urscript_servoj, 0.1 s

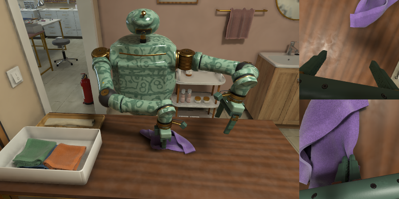R joints 78 -12 -79 66 104 -116 16, 457 125 16, 0 0 -100, 99 13 0, 4. L joints 91 70 -69 100 141 -121 -12, 467 372 170, 0 -21 -98, -100 -10 2, 100. Torso joints 295. Base. Camera 1153 99 686, -86 -5 -51, -6 100 0
servoj([1.3629, -0.2146, -1.3832, 1.1439, 1.8150, -2.0244, 0.2801]) # right
rq_move(245) # right
servoj([1.5920, 1.2227, -1.2106, 1.7437, 2.4677, -2.1067, -0.2048]) # left
rq_move(23) # left
set_torso([0.295])
set_base([0.000, 0.000, 0.0000])

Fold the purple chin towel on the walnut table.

servoj([1.3705, -0.2097, -1.3753, 1.1518, 1.8253, -2.0270, 0.2825]) # right
rq_move(251) # right
servoj([1.5926, 1.2220, -1.2110, 1.7425, 2.4691, -2.1081, -0.2042]) # left
